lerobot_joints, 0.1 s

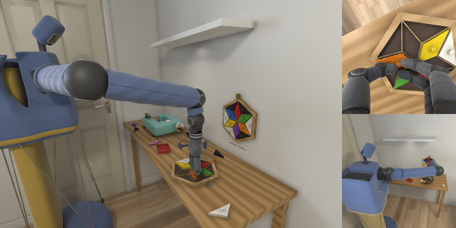R joints 103 80 -118 90 -74 3 41, 619 -755 854, 0 1 -100, 50 86 1, 3, tips 0 -15 159, 15 13 161, -15 9 159. Torso joints 710. Base. Camera 162 -1351 1355, 47 84 -27, 87 -50 -4
{"j1.pos": 103.4, "j2.pos": 79.8, "j3.pos": -118.3, "j4.pos": 90.5, "j5.pos": -74.4, "j6.pos": 2.6, "j7.pos": 40.5, "grip.pos": 2, "thumb_x.pos": 0.0, "thumb_y.pos": -14.8, "thumb_z.pos": 158.9, "index_x.pos": 15.2, "index_y.pos": 12.8, "index_z.pos": 161.2, "middle_x.pos": -15.2, "middle_y.pos": 8.8, "middle_z.pos": 159.1, "t1.pos": 710.0, "forward.pos": 0.0, "left.pos": 0.0, "turn_left.pos": 0.0}

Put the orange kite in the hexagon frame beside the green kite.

{"j1.pos": 103.3, "j2.pos": 80.3, "j3.pos": -118.1, "j4.pos": 91.5, "j5.pos": -74.1, "j6.pos": 1.3, "j7.pos": 42.7, "grip.pos": 0, "thumb_x.pos": 0.0, "thumb_y.pos": -12.0, "thumb_z.pos": 157.4, "index_x.pos": 15.2, "index_y.pos": 8.0, "index_z.pos": 159.1, "middle_x.pos": -15.2, "middle_y.pos": 8.7, "middle_z.pos": 159.1, "t1.pos": 710.0, "forward.pos": 0.0, "left.pos": 0.0, "turn_left.pos": 0.0}
